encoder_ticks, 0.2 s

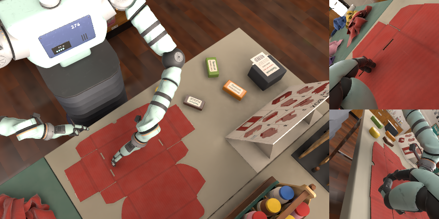R joints -1 57 -26 133 79 -53 -14, 290 -161 46, 8 19 -98, 37 90 21, 0, tips 28 66 79, 24 92 102, 5 33 54. L joints 57 27 -64 77 97 -57 -26, 466 -18 -3, 1 -3 -100, -4 100 -3, 81, tips 13 32 88, 18 -110 90, 3 -111 91. Torso joints 254. Base. Camera 830 -91 1123, -36 25 -90, 55 83 1
2040,2698,1753,3563,2941,1442,1892,0,28,66,79,24,92,102,5,33,54,2702,2358,1314,2927,3154,1400,1756,81,13,32,88,18,-110,90,3,-111,91,254,0,0,2048

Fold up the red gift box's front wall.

1987,2559,1720,3588,2720,1384,2038,0,28,66,79,24,92,102,5,33,54,2698,2345,1308,2901,3153,1399,1746,81,12,25,94,18,-110,90,2,-96,98,254,0,0,2048
